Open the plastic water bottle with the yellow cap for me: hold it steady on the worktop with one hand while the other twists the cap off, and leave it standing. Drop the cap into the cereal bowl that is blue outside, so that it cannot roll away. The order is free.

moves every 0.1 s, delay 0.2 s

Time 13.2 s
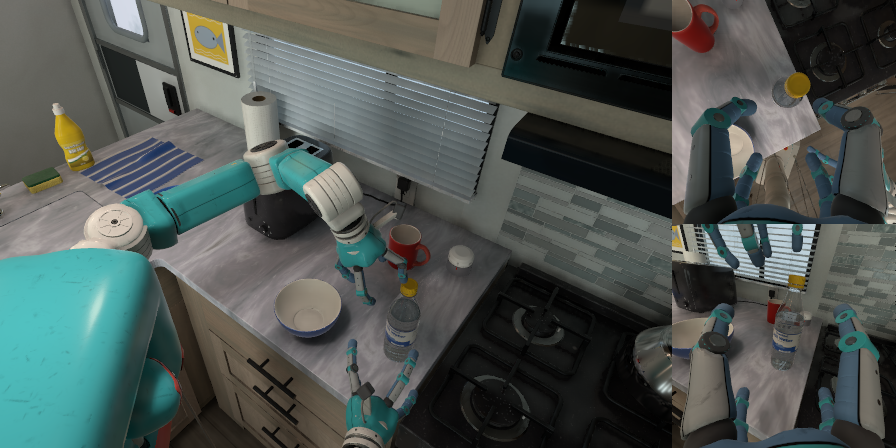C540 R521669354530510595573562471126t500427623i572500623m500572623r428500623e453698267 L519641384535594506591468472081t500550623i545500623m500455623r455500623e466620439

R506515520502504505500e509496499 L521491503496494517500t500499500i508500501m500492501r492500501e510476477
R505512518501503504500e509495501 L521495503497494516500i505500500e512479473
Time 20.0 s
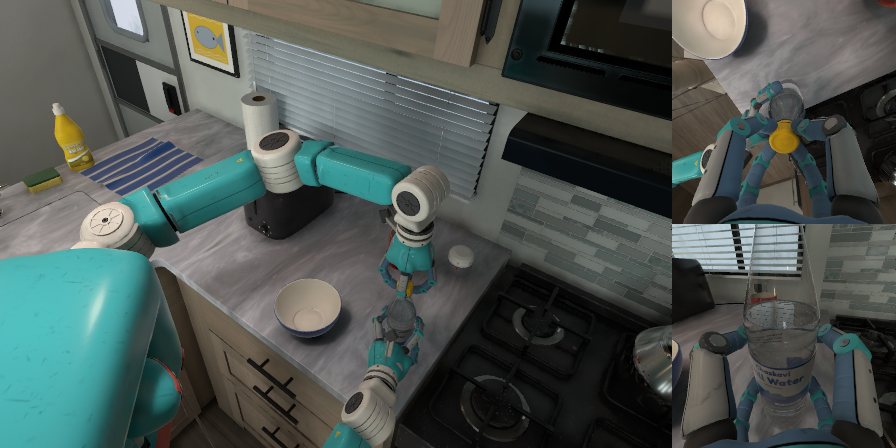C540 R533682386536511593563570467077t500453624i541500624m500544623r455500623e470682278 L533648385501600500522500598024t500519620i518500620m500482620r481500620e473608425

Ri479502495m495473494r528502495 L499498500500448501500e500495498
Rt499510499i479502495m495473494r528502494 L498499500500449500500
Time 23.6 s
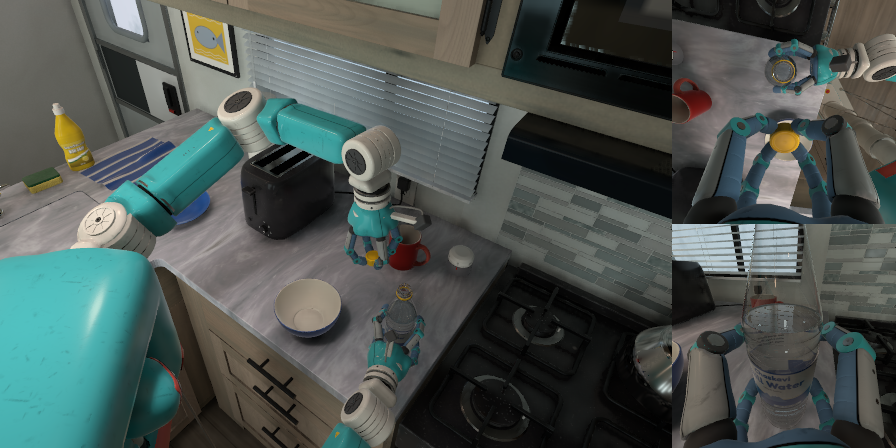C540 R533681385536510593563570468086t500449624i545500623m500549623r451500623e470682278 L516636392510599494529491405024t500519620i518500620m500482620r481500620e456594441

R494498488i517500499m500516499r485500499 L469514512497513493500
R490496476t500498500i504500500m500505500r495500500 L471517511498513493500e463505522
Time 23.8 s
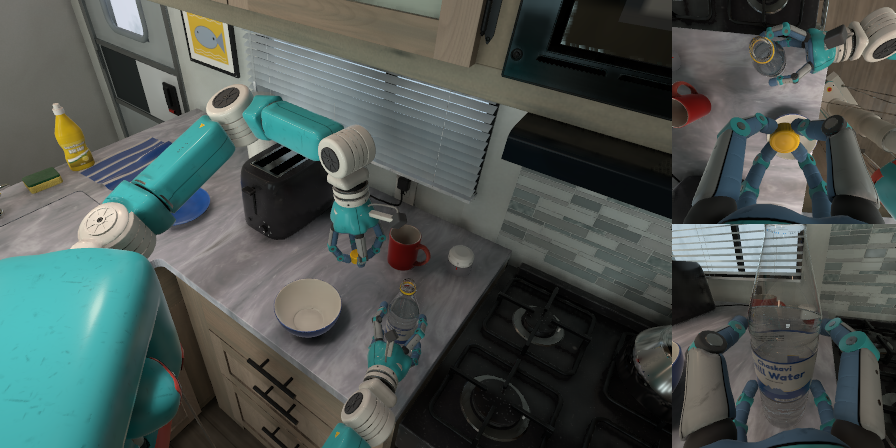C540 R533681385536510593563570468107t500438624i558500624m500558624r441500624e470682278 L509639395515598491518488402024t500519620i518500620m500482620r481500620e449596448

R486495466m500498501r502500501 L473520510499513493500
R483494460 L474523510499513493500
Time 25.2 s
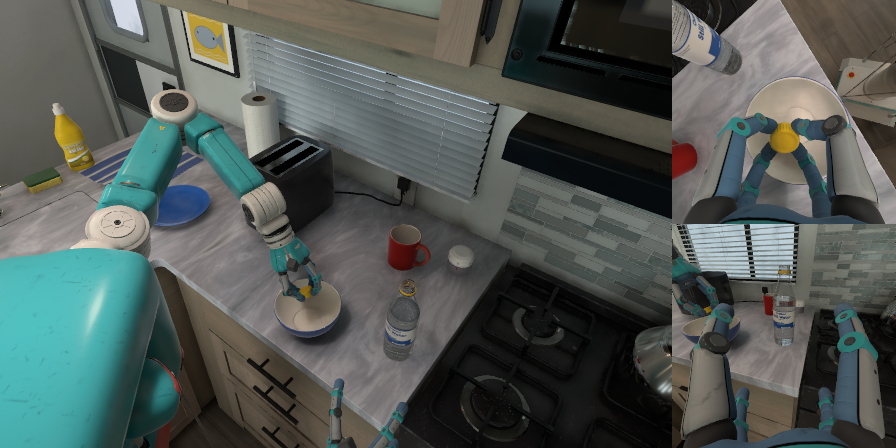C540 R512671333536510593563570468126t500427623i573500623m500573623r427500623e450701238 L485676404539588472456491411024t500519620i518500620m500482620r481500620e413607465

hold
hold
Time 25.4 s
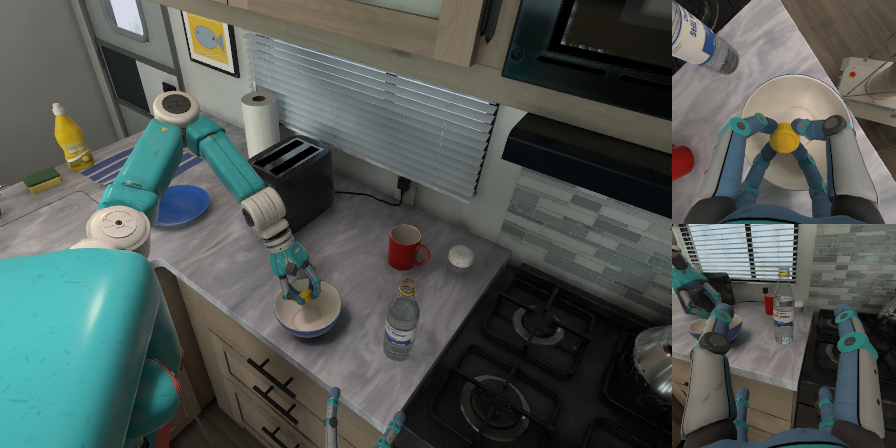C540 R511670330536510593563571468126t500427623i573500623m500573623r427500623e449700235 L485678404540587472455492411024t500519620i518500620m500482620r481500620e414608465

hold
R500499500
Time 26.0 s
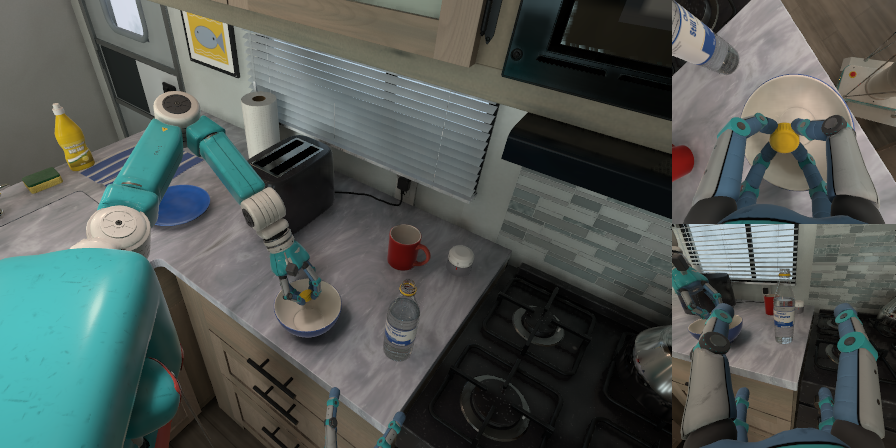C540 R511671330536510593563571468126t500427623i573500623m500573623r427500623e449700235 L485678404540587472455492411024t500519620i518500620m500482620r481500620e414608465

Lt500484491i475500484m500523486r525500485
Lt500499500i499500500m500501500r501500500
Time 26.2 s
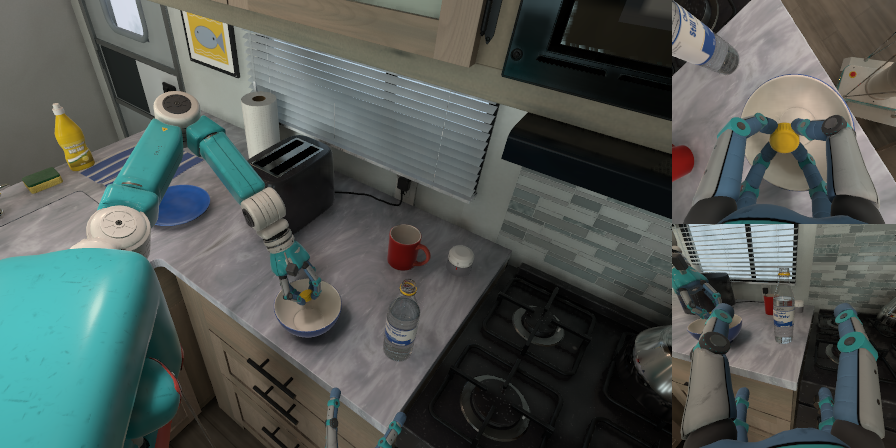C540 R511671330536510593563571468126t500427623i573500623m500573623r427500623e449700235 L485678404540587472455492411024t500519620i518500620m500482620r481500620e414608465

Lt500501500i501500500m500499500r499500500
Lt500502500i502500500m500498500r498500500
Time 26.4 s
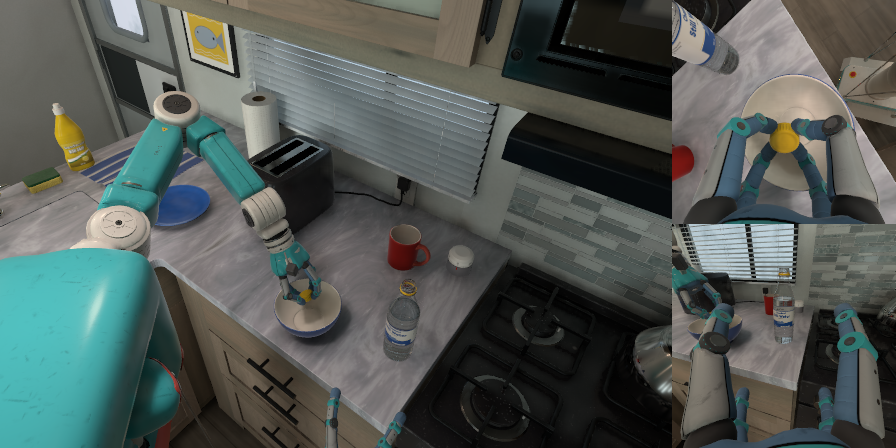C540 R511671330536510593563571468126t500427623i573500623m500573623r427500623e449700235 L485678404540587472455492411024t500520620i519500621m500482620r481500620e414608465

Lt500503500i502500500m500498500r498500500
Lt500509501i509500501m500491501r491500501
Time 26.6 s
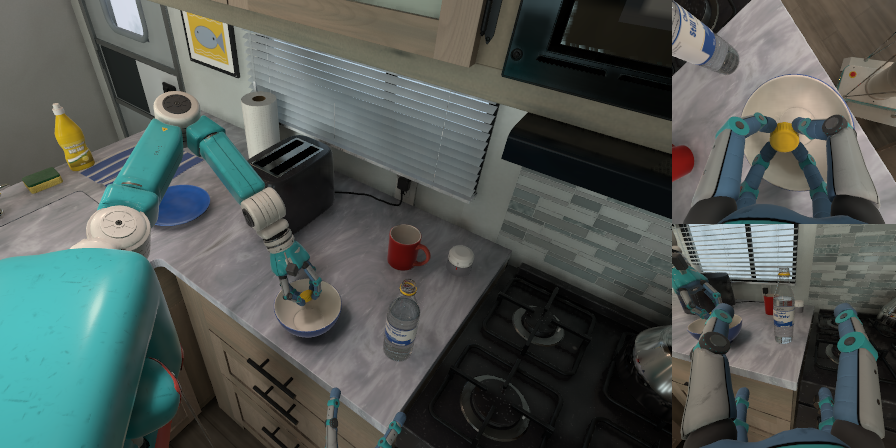C540 R511671330536510593563570468126t500427623i573500623m500573623r427500623e449700235 L485678404540587472455492411028t500521621i520500621m500480621r479500621e414608465

Lt500511501i512500501m500489501r489500501
Lt500508502m500490502r490500502
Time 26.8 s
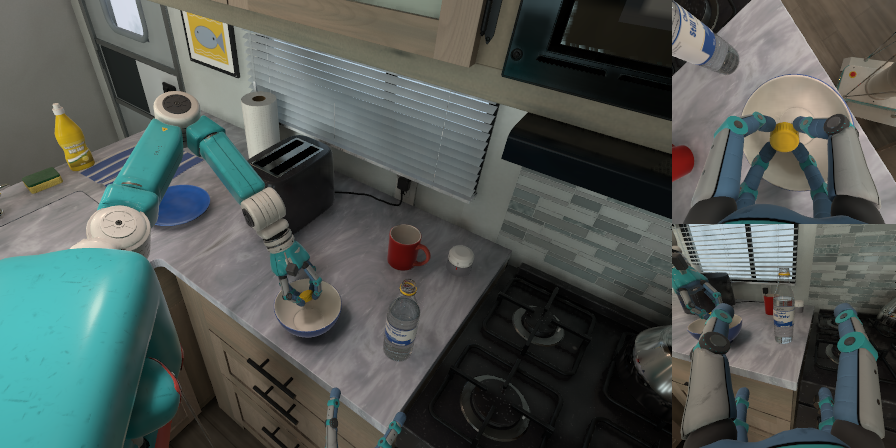C540 R511671330536510593563570468126t500427623i573500623m500573623r427500623e449700235 L485678404540587472455492411030t500523621i522500621m500479621r478500621e414608465

Li506500501
Lm500497501
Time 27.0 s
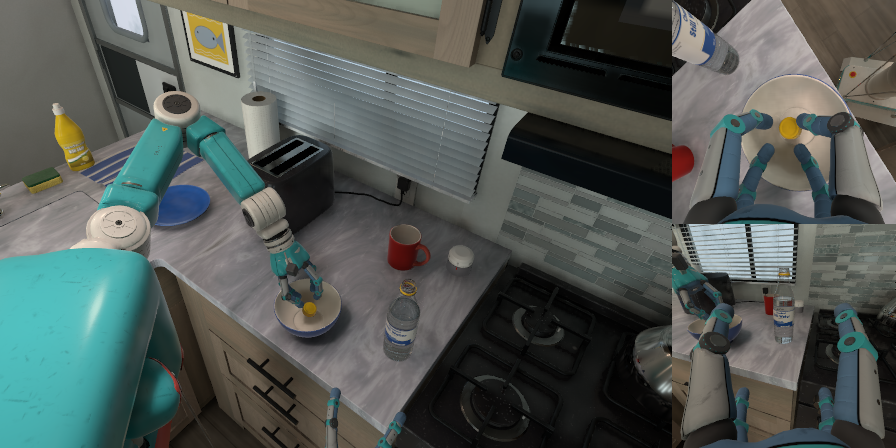C540 R511671330536510593563570468126t500427623i573500623m500573623r427500623e449700235 L485678404540587472455492411042t500529622i527500622m500473622r473500622e414608465

L502495500t500509500i509500500m500490500r491500500
L507488499t500517500i517500500m500482500r483500500
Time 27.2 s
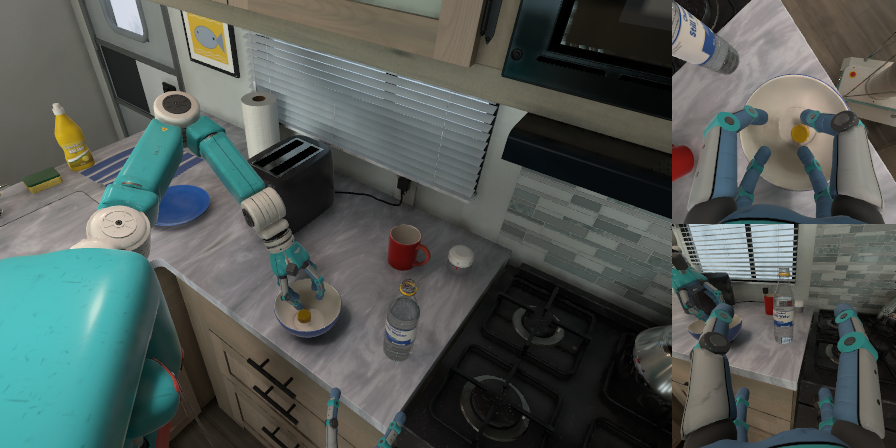C540 R511671330536510593563570468126t500427623i573500623m500573623r427500623e449700235 L485678404540587472455492411051t500533623i532500622m500468623r468500623e414608465

L513483496501500500500t500524500i524500500m500475500r476500500
L518481492t500527500i528500500m500472500r472500500
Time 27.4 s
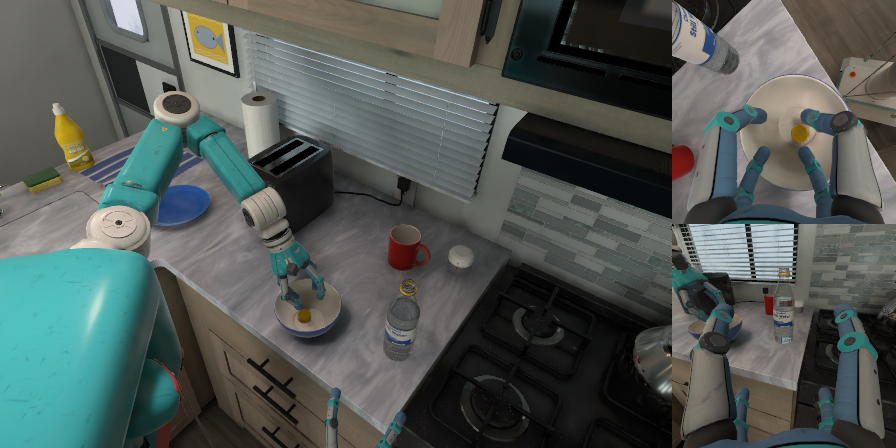C540 R511671330536510593563570468126t500427623i573500623m500573623r427500623e449700235 L486677404540587472455492411054t500534623i534500623m500466623r466500623e414608465

L519482491502500498500t500523500i526500500m500474500r474500500
L516485491505500494500r482500499
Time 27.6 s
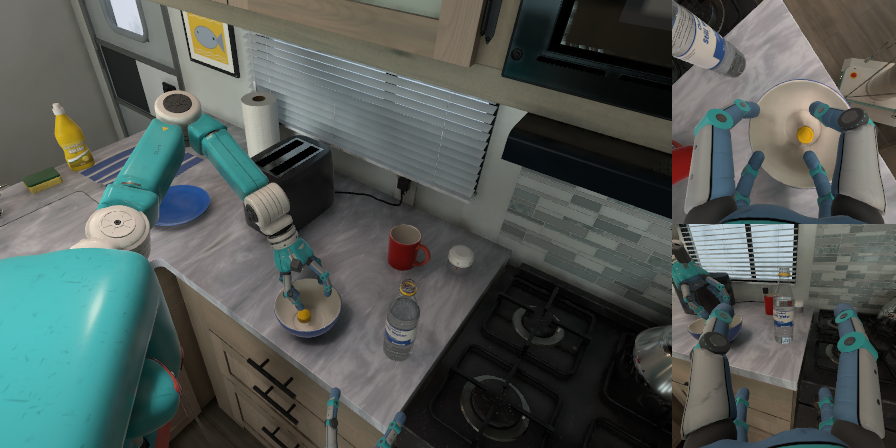C540 R511671330536510593563570468126t500427623i573500623m500573623r427500623e449700235 L488674403540587472455492411081t500548623i547500623m500453623r454500624e416607465

R499499499 L514489490508500491500t500508499
L513490490509500490500e519499495
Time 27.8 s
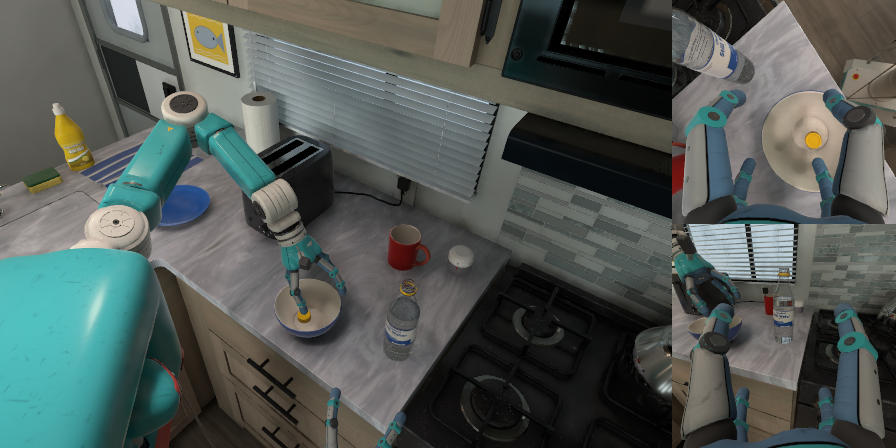C540 R511671330536510593563571468126t500427623i573500623m500573623r427500623e449700235 L493670402541587473455494411115t500565624i564500624m500436624r436500624e420607464

L514491490509499490500t500502500e521499494
L514491489509499490500e523501493
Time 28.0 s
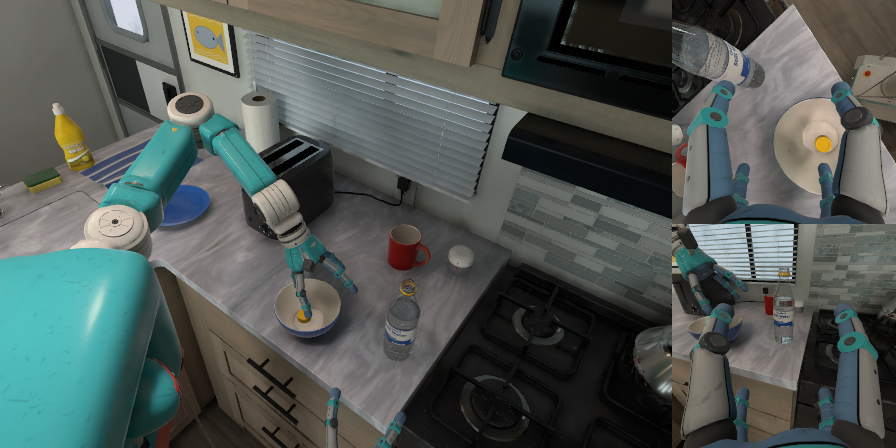C540 R511671330536510593563571468126t500427623i573500623m500573623r427500623e449700235 L495668400545586477455499411126t500570623i572500623m500428623r428500623e424608463

L513492489509500490500e524503491
L513493489509500490500
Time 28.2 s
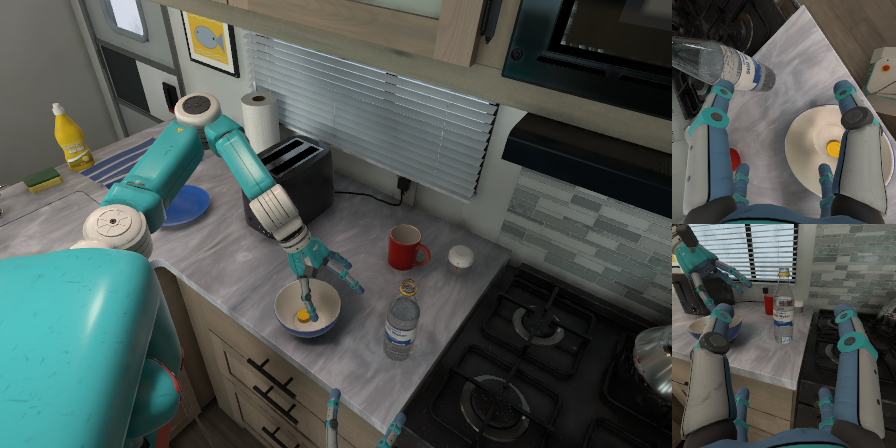C540 R511671329536510593563570468126t500427623i573500623m500573623r427500623e449700234 L500666398553584485456511411126t500573623i573500623m500427623r427500623e428607462

L514494488509500490500
L514494488508500490500
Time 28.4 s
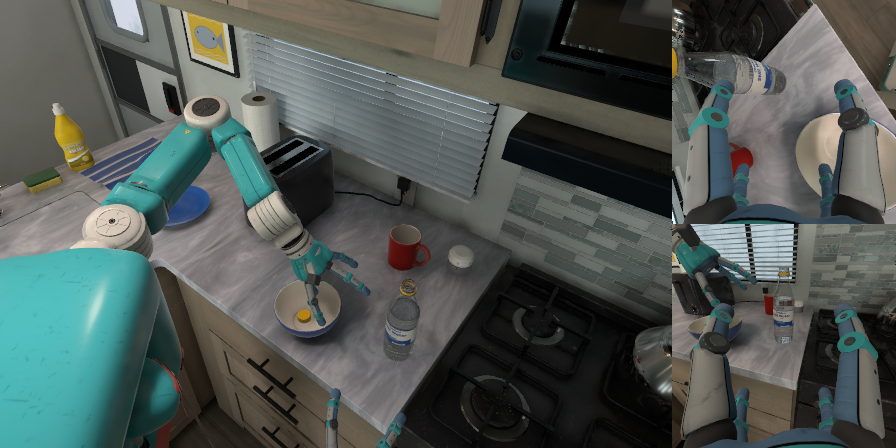C540 R511671329536510593563571468126t500427623i573500623m500573623r427500623e449700234 L503665395559580490457521412126t500573623i573500623m500427623r427500623e434608460

L514496488508500490500
L513498487509499490500
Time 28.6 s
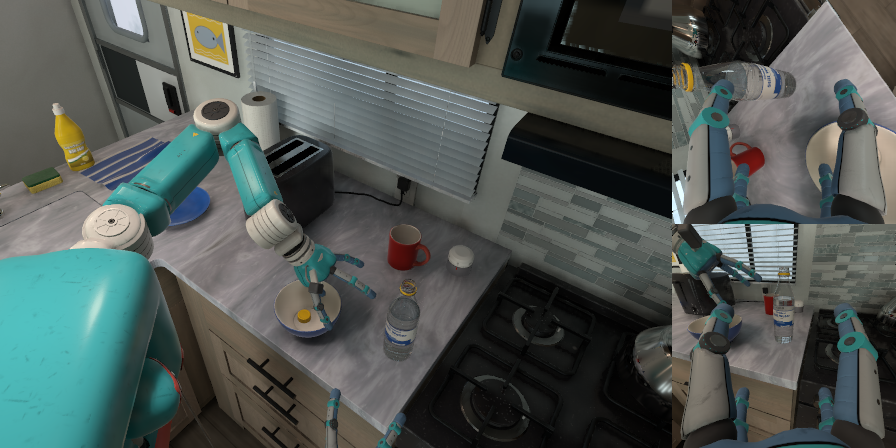C540 R511671329536510593563570468126t500427623i573500623m500573623r427500623e449700234 L506663393564576496459530414126t500573623i573500623m500427623r427500623e439609458

L512500486509499490500
L512502486509500490500
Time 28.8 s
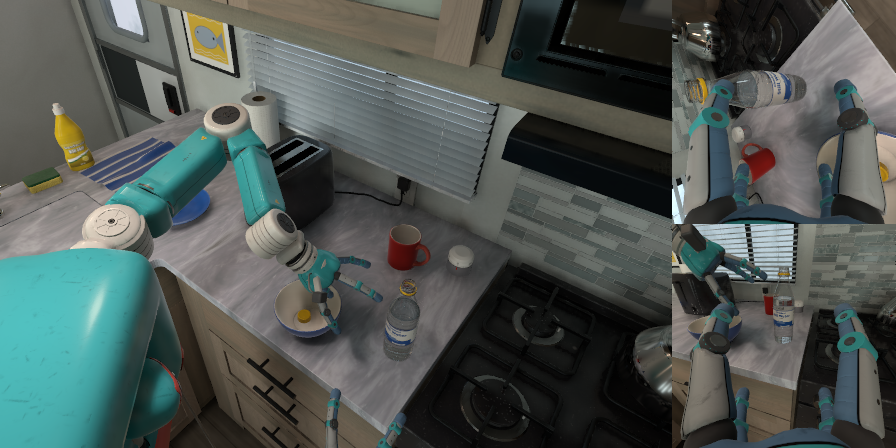C540 R511671329536510593563570468126t500427623i573500623m500573623r427500623e449700234 L510662391570572500462538416126t500573623i573500623m500427623r427500623e445610455

L509506488508500491500
L505509489508500491500
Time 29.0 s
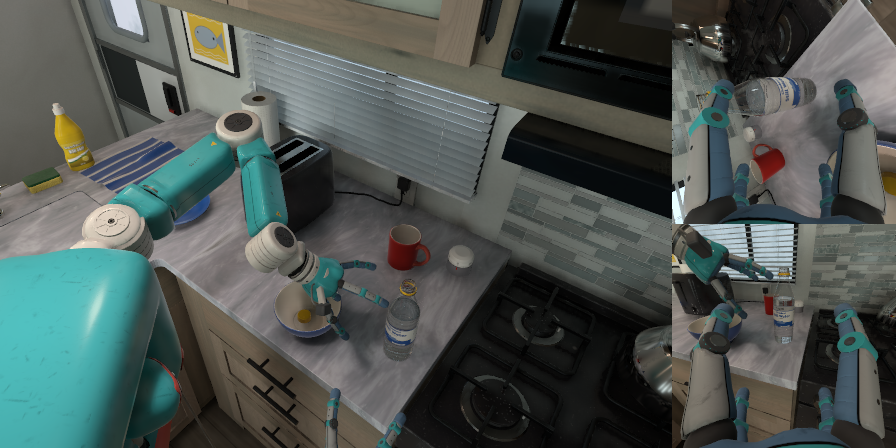C540 R511671329536510593563570468126t500427623i573500623m500573623r427500623e449700234 L513662388575566506466546418126t500573623i573500623m500427623r427500623e451612452

L501508492506500493500
L499504497
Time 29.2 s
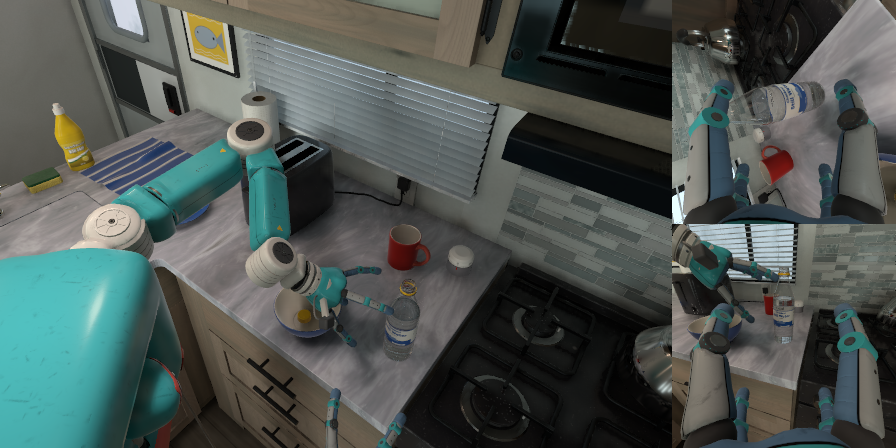C540 R511671329536510593563571468126t500427623i573500623m500573623r427500623e449700234 L515664385579560510469553421126t500573623i573500623m500427623r427500623e456615448

Le501499498
hold
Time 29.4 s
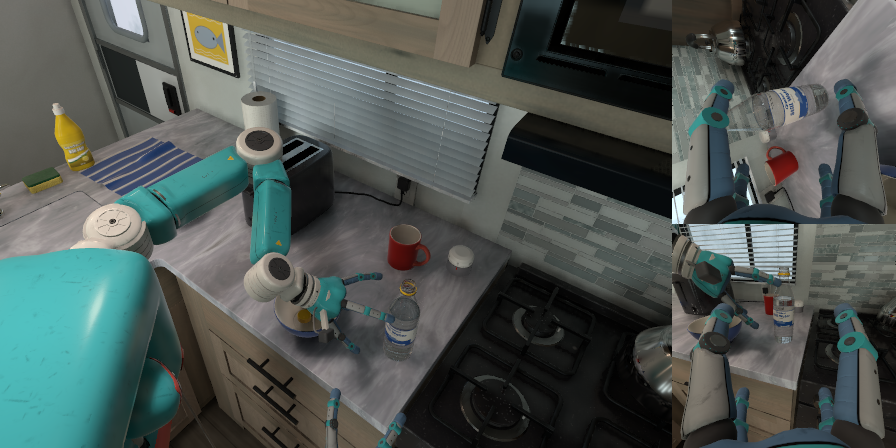C540 R511671329536510593563571468126t500427623i573500623m500573623r427500623e449700234 L516666383582555513472559424126t500573623i573500623m500427623r427500623e460618445

hold
hold
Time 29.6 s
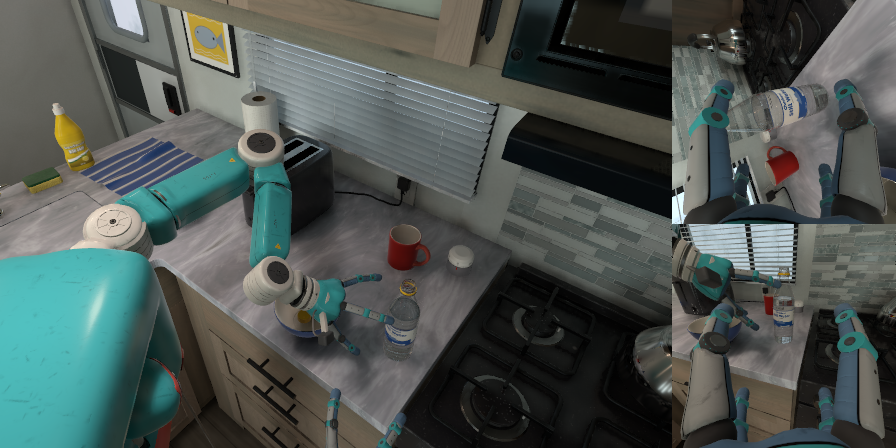C540 R511671329536510593563571468126t500427623i573500623m500573623r427500623e449701235 L516666383583555513473559424126t500573623i573500623m500427623r427500623e460618445

L506505501501500494500
L513511502501500489500
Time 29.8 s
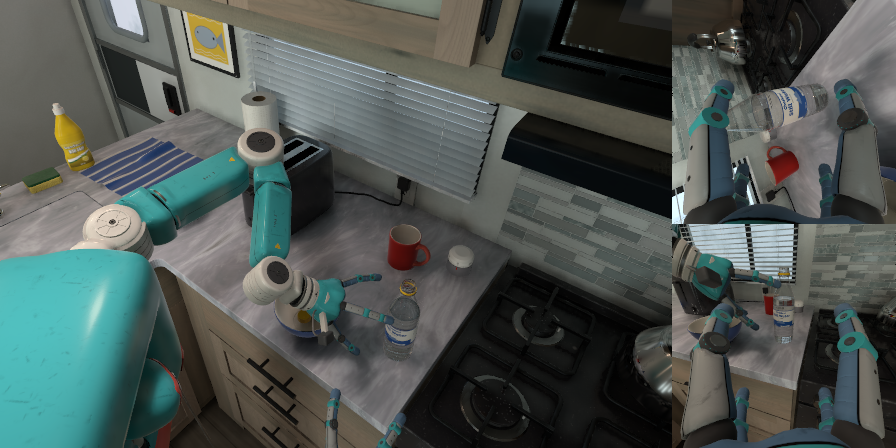C540 R511671329536510593563571468126t500427623i573500623m500573623r427500623e449701235 L516666383583555513473559424126t500573623i573500623m500427623r427500623e460618445

L515514502501500487500
L516513502502500486500
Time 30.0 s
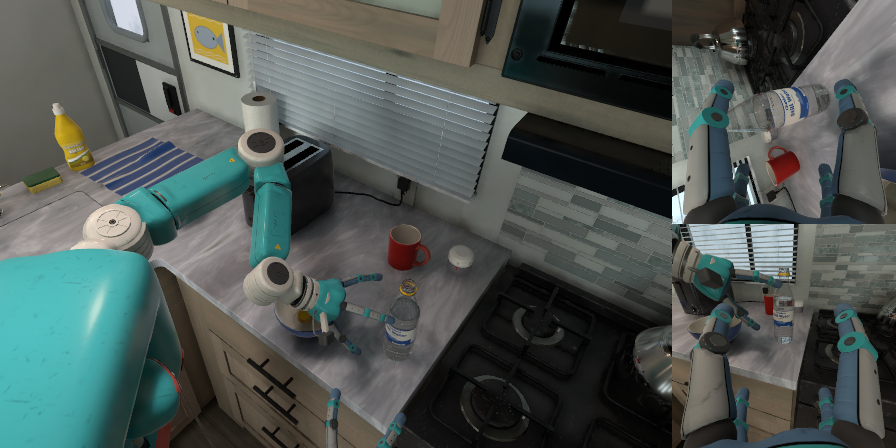C540 R511671329536510593563570468126t500427623i573500623m500573623r427500623e449701235 L517667383584552513475561425126t500573623i573500623m500427623r427500623e461620445

L516513502502500486500
L516512502502500486500t500496500i496500500m500504500r504500500e500530497
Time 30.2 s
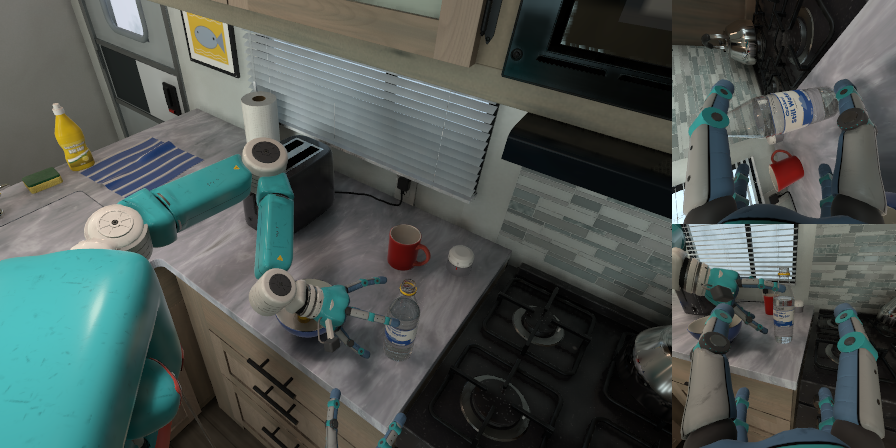C540 R511671329536510593563571468126t500427623i573500623m500573623r427500623e449701235 L521670384589543514481564425126t500573623i573500623m500427623r427500623e462625444

L516511502501500488500t500488500i488500500m500512500r512500500e497531499
L515509502501500491500r512500500e496528499
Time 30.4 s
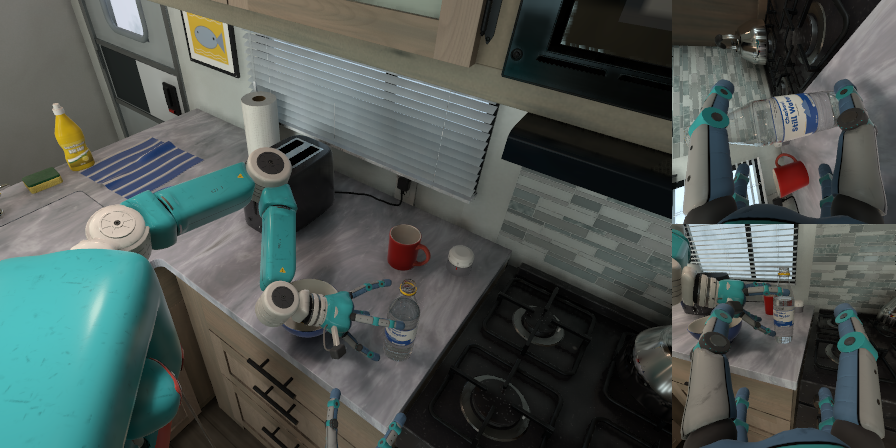C540 R511671329536510593563571468126t500427623i573500623m500573623r427500623e449701235 L524673385593534515488567427126t500573623i573500623m500427623r427500623e462630443

L513507502t500490499i489500499m500510499r511500499e497518499
L511504501t500493499i490500499m500510499r510500499e500507498
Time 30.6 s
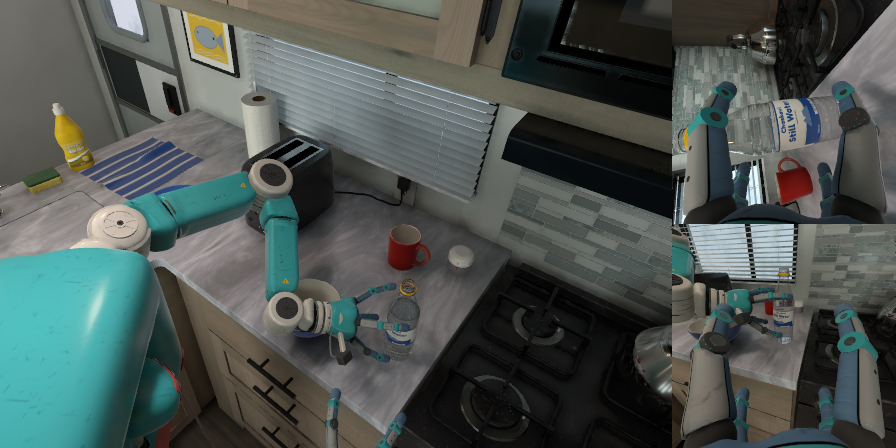C540 R511671329536510593563570468126t500427623i573500623m500573623r427500623e449700234 L528675385596525515494568427123t500568624i568500624m500432624r432500624e462637443

L506501501500500499500t500494500i496500500m500504500r505500500
Lt500495500i496500500m500505500r504500500
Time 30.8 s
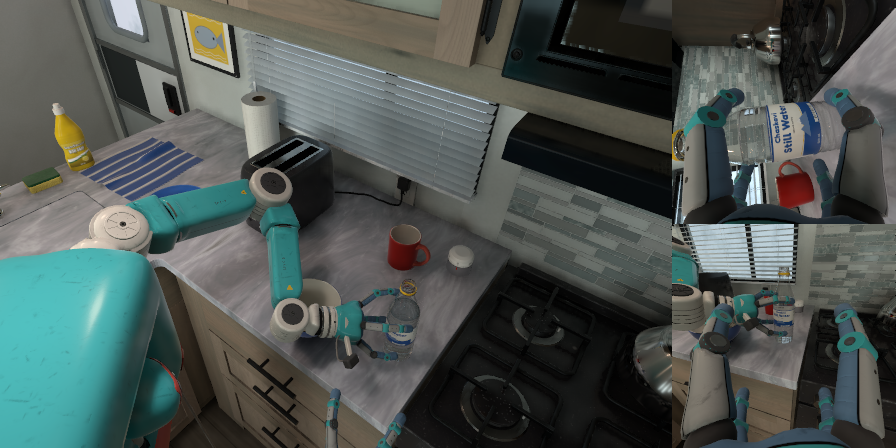C540 R511671329536510593563571468126t500427623i573500623m500573623r427500623e449700234 L531677386597521515496569428108t500561623i560500623m500439624r440500623e461641442

Lt500503501i494500501m500506501r507500501
Lt500496501i483500500m500516500r516500500
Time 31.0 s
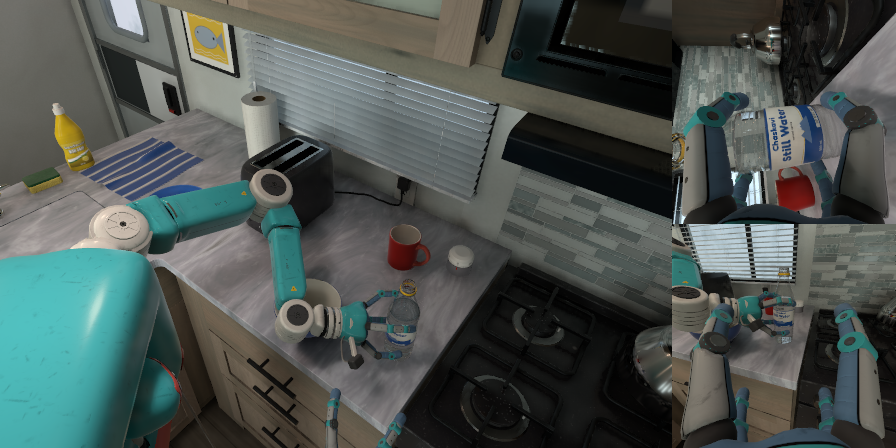C540 R511671329536510593563571468126t500427623i573500623m500573623r427500623e449700234 L533678386597521516497569428099t500557623i555500623m500444623r445500623e462642442

Lt500488501i474500498m500526498r526500498
Lt500479499i468500494m500533494r533500494
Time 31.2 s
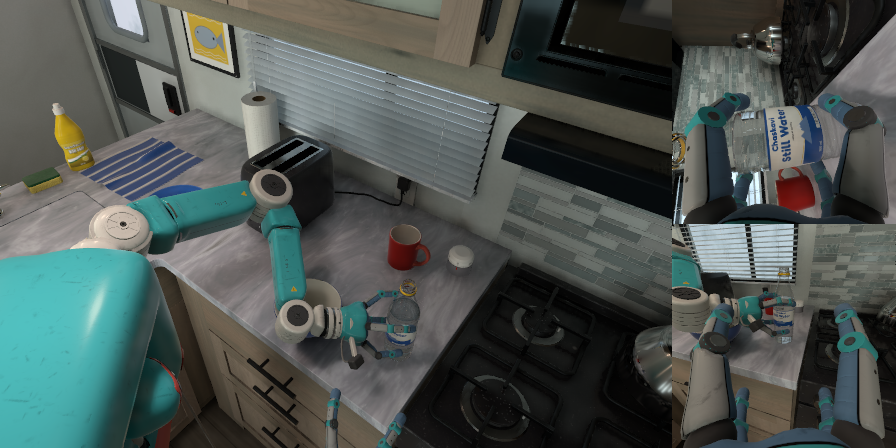C540 R511671329536510593563571468126t500427623i573500623m500573623r427500623e449700234 L533678386597520516497569428096t500555623i554500623m500445623r447500623e461642442

Li468500494m500531494
Li467500493r526500494
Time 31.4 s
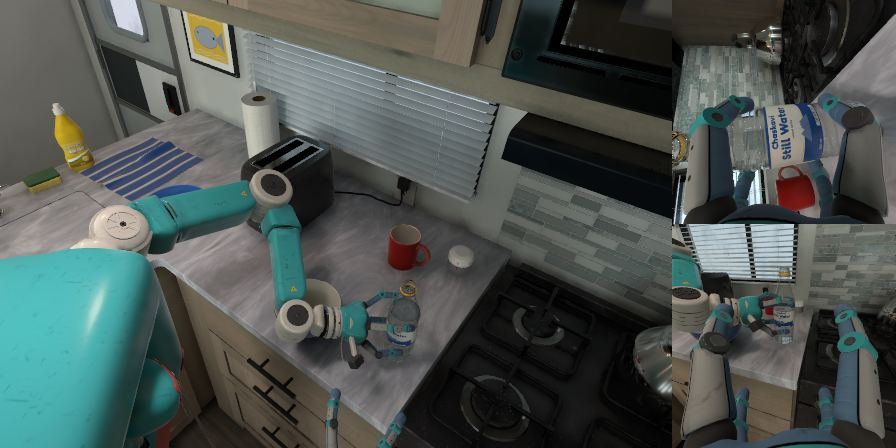C540 R511671329536510593563570468126t500427623i573500623m500573623r427500623e449700234 L533678386597520516497569428088t500552624i550500624m500451624r453500623e461642442

hold
Lr523500494
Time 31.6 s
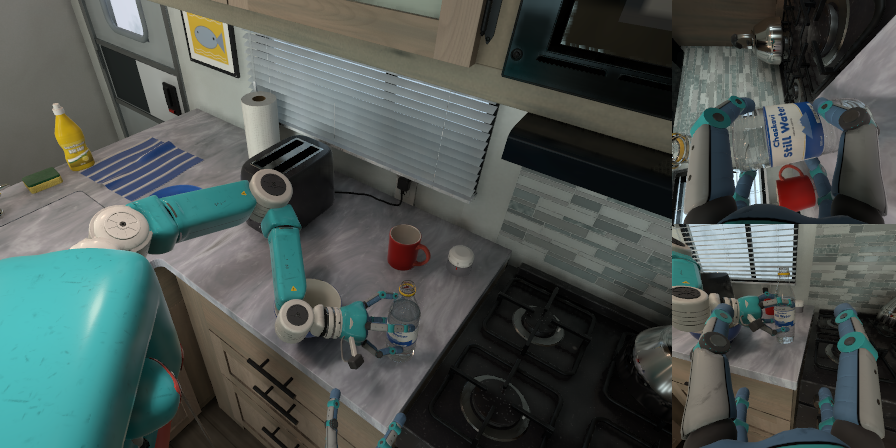C540 R511671329536510593563570468126t500427623i573500623m500573623r427500623e449700234 L533678386597520515497569428081t500548624i548500624m500454623r458500623e462641442

Lm501526494
Lm501526494
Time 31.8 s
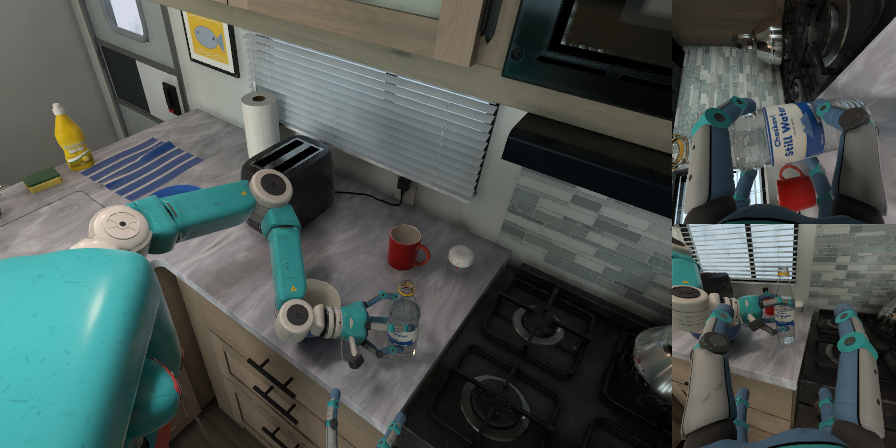C540 R511671329536510593563570468126t500427623i573500623m500573623r427500623e449700234 L533677386597520515497569428079t500548624i547500624m500455623r459500623e462641442

L500500501m501525494
L502491504m501525494
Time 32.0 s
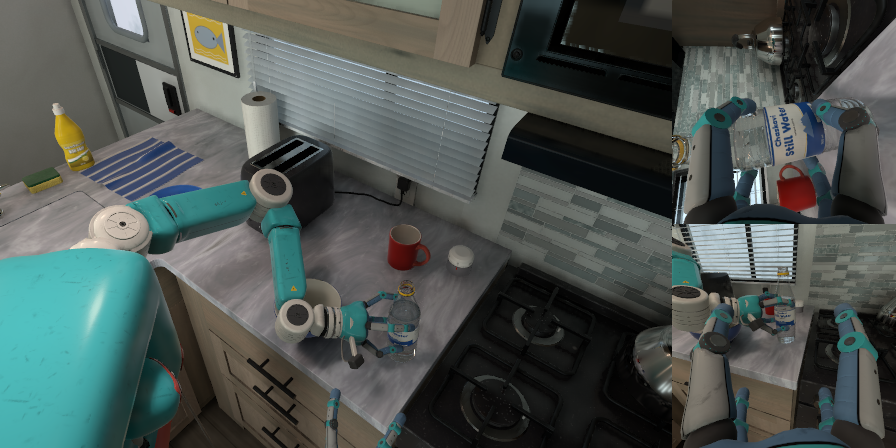C540 R511671329536510593563570468126t500427623i573500623m500573623r427500623e449700234 L533677386597520515497569428078t500547624i547500624m500456623r460500623e462641442

L506482509500499501500m502525494
L516477518500497500500i471500493m502524495r520500495
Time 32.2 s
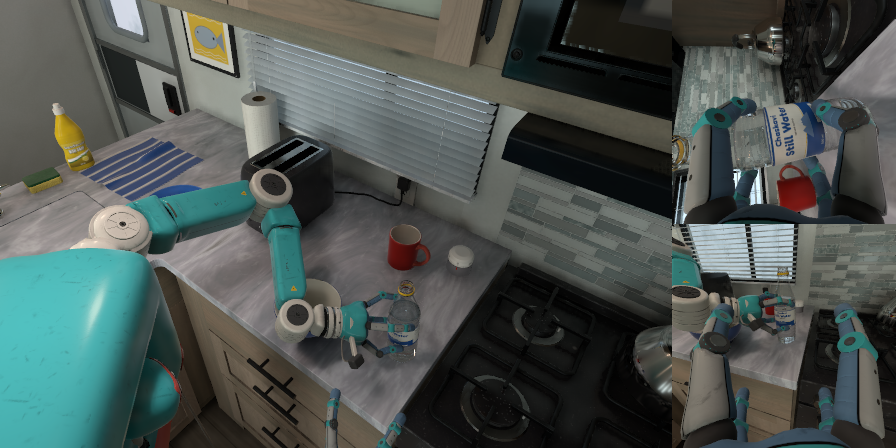C540 R511671329536510593563570468126t500427623i573500623m500573623r427500623e449700234 L533677386597520515497569428077t500547624i547500624m500456623r460500623e462641442

L523479525500497500500i470500493m502524495e495482508
L528485530500497500500m502524495e495484507
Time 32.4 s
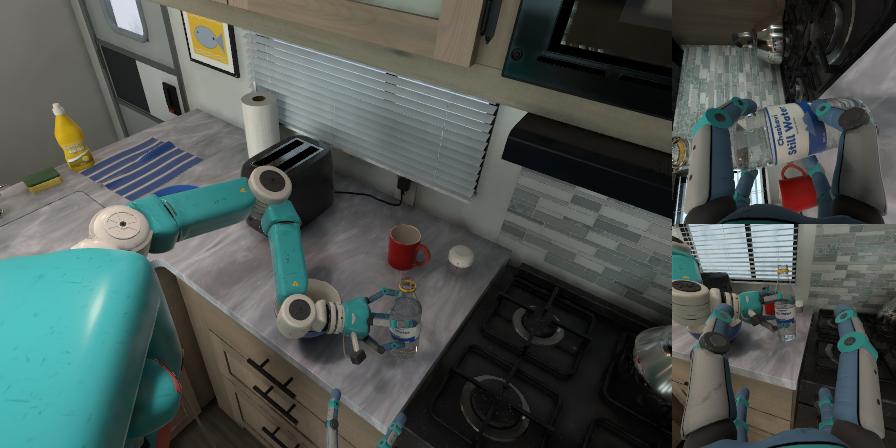C540 R512671329536510593563571468126t500427623i573500623m500573623r427500623e449700234 L534675388596521516497569428076t500547624i546500624m500457623r461500623e461639443

L529491532500497500500i471500493m503524495e496488505
R499499500 L529496533500496500500m503524495e497492504
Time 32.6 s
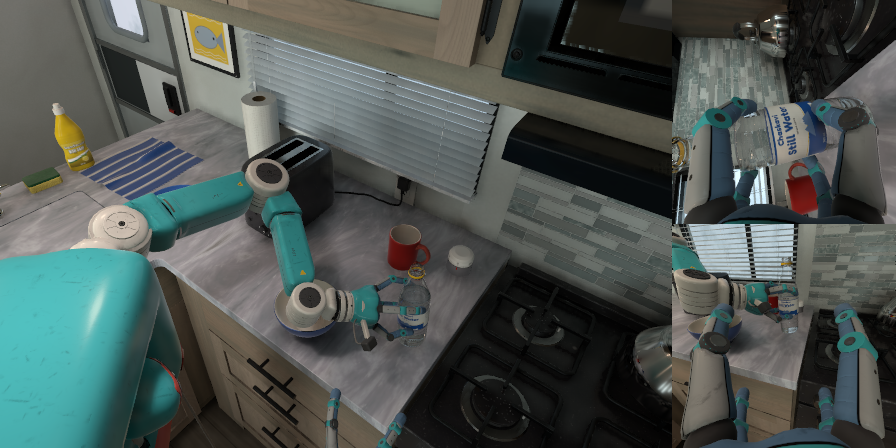C540 R511671329536510593563571468126t500427623i573500623m500573623r427500623e449700234 L539670393596522518498569428076t500547624i546500624m500457623r461500623e460635445

L529498533500496500500m503524495r519500495
L528501532500497500500m503524495
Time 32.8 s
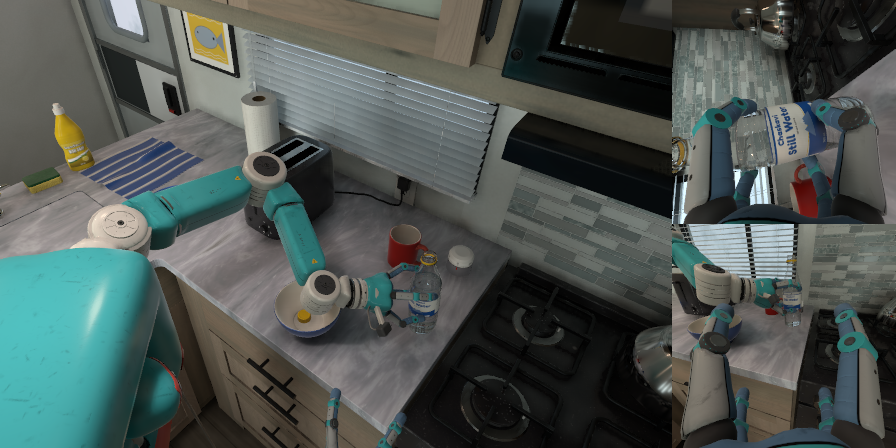C540 R511671330536510593563570468126t500427623i573500623m500573623r427500623e449700234 L546669400595522520500569428076t500547624i546500624m500457623r461500623e459633447

L527503531500497500500m504524495
L524506527500497501500m504524495e504503496
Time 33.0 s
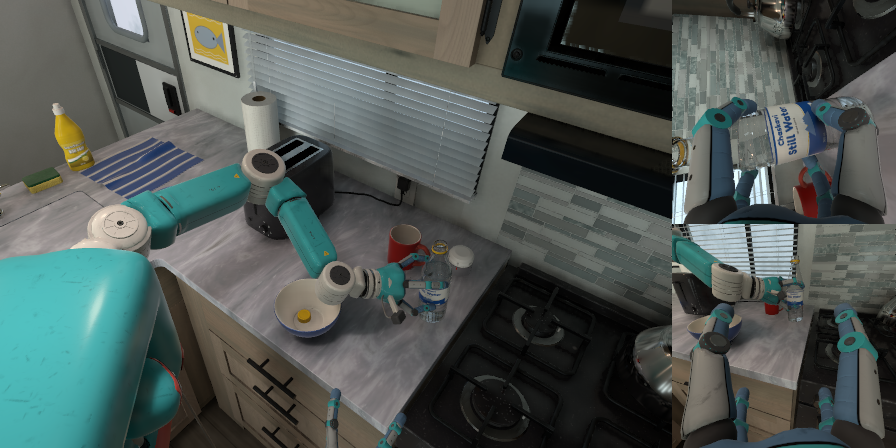C540 R511671329536510593563571468126t500427623i573500623m500573623r427500623e449700235 L552669408595522523502569428076t500547624i546500624m500457623r461500623e458632447

L520508523500497501500m504524495e506503494
L515511518m505524495e504507495
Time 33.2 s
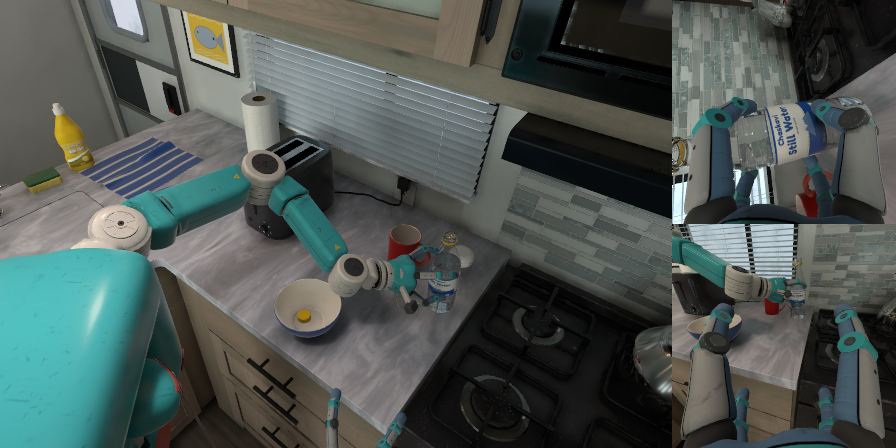C540 R512671330536510593563571468126t500427623i573500623m500573623r427500623e449700235 L559670415594523526503569428076t500547624i546500624m500457623r461500623e459633447

L510513513500499499500t501489499m505524495e502510496
L505513507t501489499m505524495e502512496
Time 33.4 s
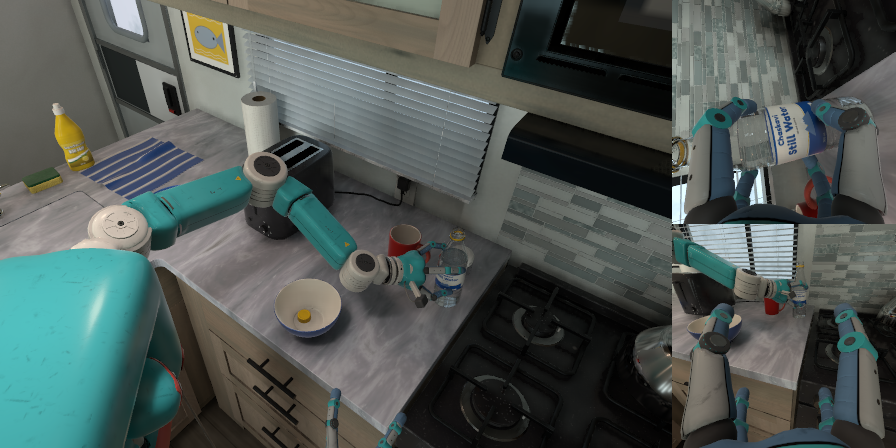C540 R512671330536510593563571468126t500427623i573500623m500573623r427500623e449700235 L563673420593524528504569428076t500547624i546500624m500457623r461500623e460633446

L502510502t501489499i471501493m505524495r519501495e501512497
L499508500t501489499i470501492m505524494r519501495e499510499
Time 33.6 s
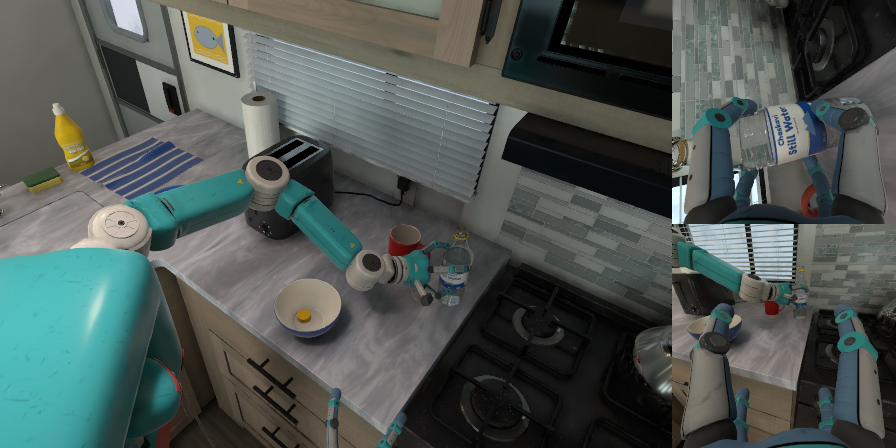C540 R512671330536510593563570468126t500427623i573500623m500573623r427500623e449700235 L566676424593523528505569428076t500547624i546500624m500457623r461500623e460635445

Lt501489499i469501492m506524494
Lt501489499i469501492m506524494r518501495
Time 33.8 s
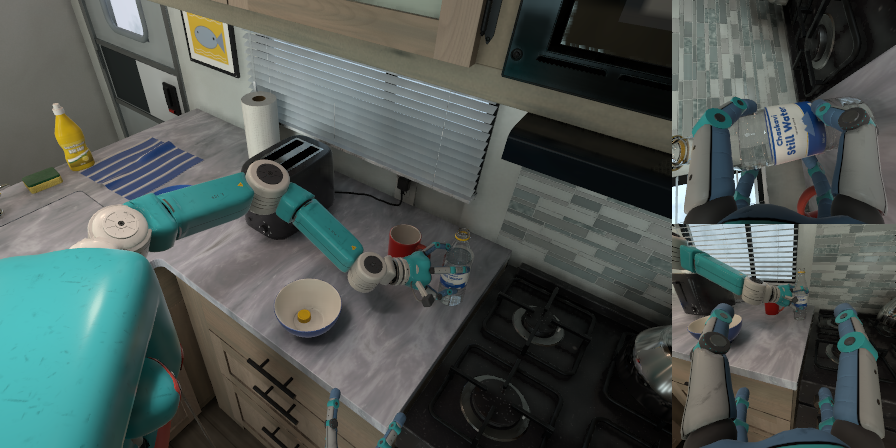C540 R511671329536510593563570468126t500427623i573500623m500573623r427500623e449700235 L567677424593522529505569428076t500546624i546500624m500457623r462500623e461637444

Li469501492m506524495r518501496
L499508500499500501500t501492500i476501495m503518497r513501497
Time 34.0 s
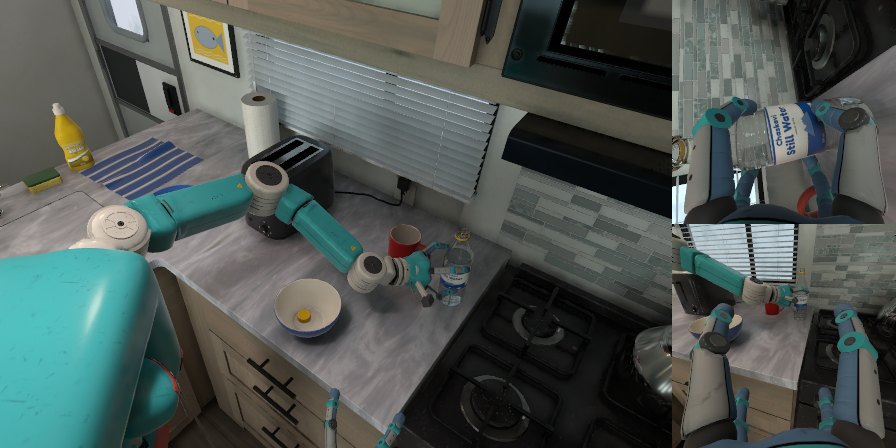C540 R511671329536510593563570468126t500427623i573500623m500573623r427500623e449700235 L567677424593522529505569428075t500546624i546500624m500457623r462500623e460638444

L500506501t500497500i492500499m502506499r505500499
L499505500t500501500i501500500m500499500r499500500
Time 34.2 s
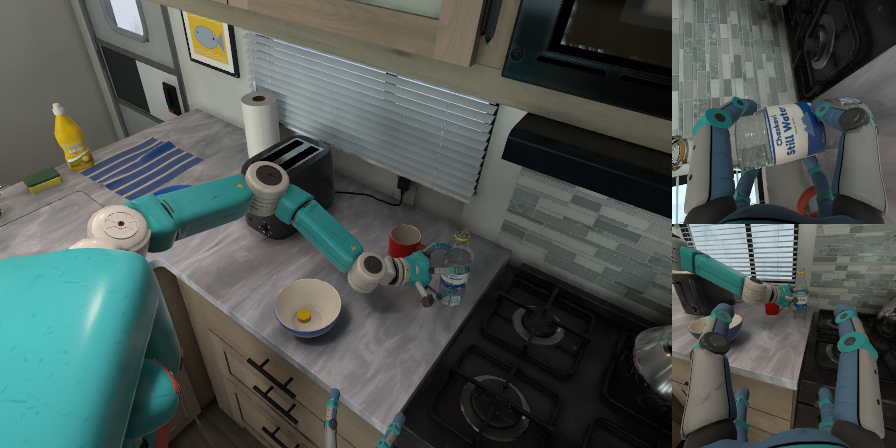C540 R511671329536510593563570468126t500427623i573500623m500573623r427500623e449700235 L567677424593522529505569428075t500546624i546500624m500457623r462500623e460638444

L499504500t500502500i502500500m500498500r498500500
Lt500504500i502500500m500498500r497500500
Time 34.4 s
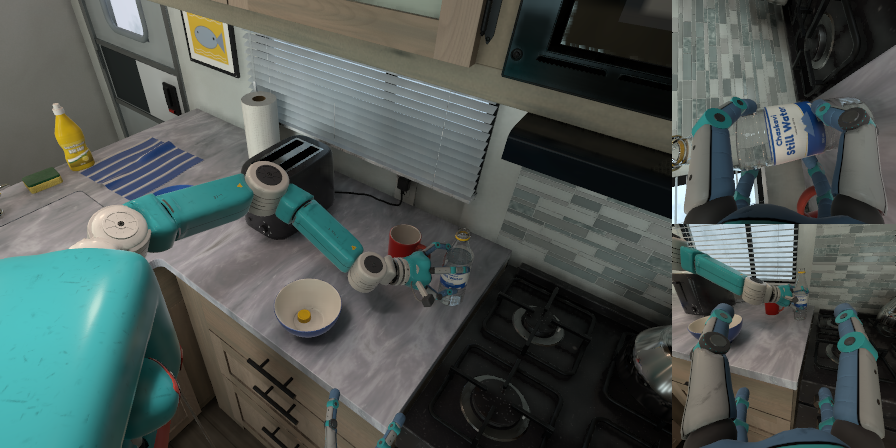C540 R511671329536510593563570468126t500427623i573500623m500573623r427500623e449700234 L567677424593523529505569428076t500547624i547500623m500457623r461500623e461638444

Lt500504500i502500500m500497500r496500500
Lt500512500i510500500m500487500r481500500
